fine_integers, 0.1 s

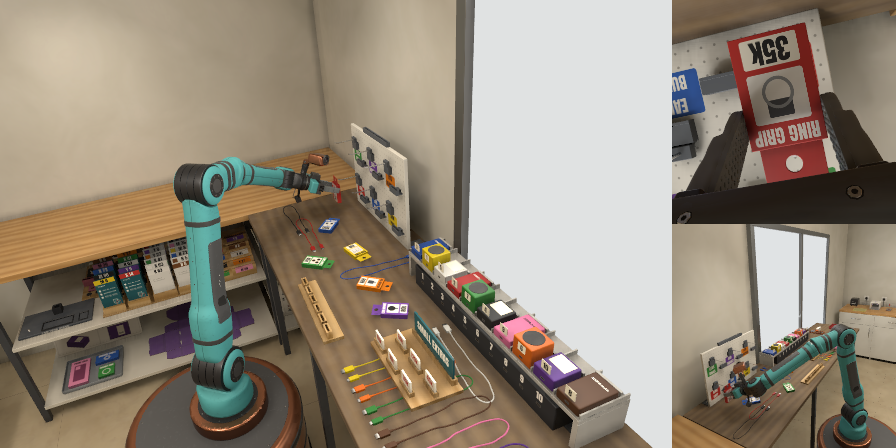R 689 488 915, 91 -2 -41, 2 100 0, 55. Camera 97 -1264 1759, 28 83 -48, 92 -37 -11
68925,48809,91547,176,19983,-150,5475

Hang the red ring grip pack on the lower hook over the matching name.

70412,48779,91275,174,19986,-157,5092
